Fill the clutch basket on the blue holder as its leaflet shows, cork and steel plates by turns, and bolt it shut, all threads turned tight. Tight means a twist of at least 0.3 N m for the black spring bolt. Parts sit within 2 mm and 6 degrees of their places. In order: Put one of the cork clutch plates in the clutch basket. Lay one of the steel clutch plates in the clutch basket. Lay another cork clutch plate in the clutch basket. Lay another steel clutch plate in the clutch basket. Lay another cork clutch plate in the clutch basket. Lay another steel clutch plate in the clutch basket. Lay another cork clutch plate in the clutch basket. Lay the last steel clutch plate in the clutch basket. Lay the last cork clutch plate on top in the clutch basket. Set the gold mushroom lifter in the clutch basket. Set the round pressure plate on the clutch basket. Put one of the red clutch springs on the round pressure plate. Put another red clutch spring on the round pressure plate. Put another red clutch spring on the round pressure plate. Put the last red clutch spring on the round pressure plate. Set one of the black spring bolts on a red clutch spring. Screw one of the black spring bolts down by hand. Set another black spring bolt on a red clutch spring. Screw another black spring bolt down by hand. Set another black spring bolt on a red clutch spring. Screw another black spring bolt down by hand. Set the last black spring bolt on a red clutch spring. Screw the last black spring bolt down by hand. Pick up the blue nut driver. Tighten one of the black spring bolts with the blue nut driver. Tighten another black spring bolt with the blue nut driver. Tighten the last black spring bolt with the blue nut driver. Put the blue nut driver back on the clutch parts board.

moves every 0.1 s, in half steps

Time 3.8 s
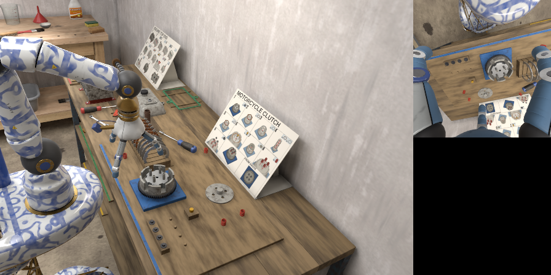C534 R450663459495600506524496597142t500405638i582548638m418548638e377578439

R475514597507580514500t500503502i494497503m506497503
R476516599508580517500t500508504i489494505m511494505
R480518600507578520500t500512506i484491508m516491508
R484520603509576523500t500497499i505503498m495503498
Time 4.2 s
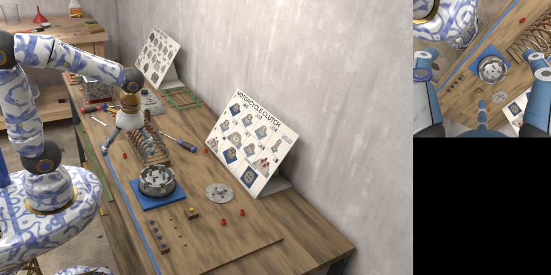C534 R445667482487598514579501562142t500414643i570540645m430540645e381577444

R487522606508576525500t500499501i504502500m496502500
R489522607509576527500t500495498i509505496m491505496
R493524606508576531500t500497498i505503497m495503497
R500524605508574533500
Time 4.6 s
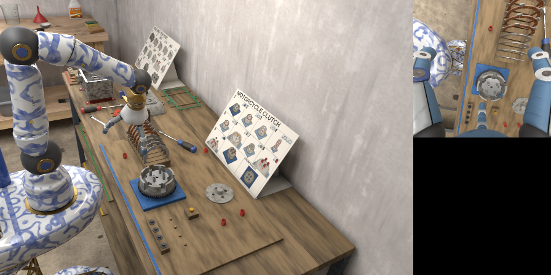C534 R443671502480594526597516518142t500409641i578545641m422545641e390577451

R505526607507572537500
R508528605506570541500
R511532600505566545500
R516534597506566547500
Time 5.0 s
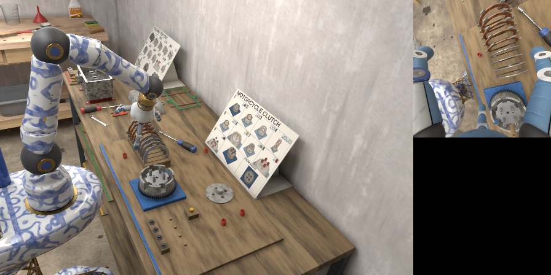C534 R444677526468585542581547466142t500406639i581547640m419547640e404580462

R521536594506566547500
R522536590506564547500
R520532575506554541500
R518526558506544533500
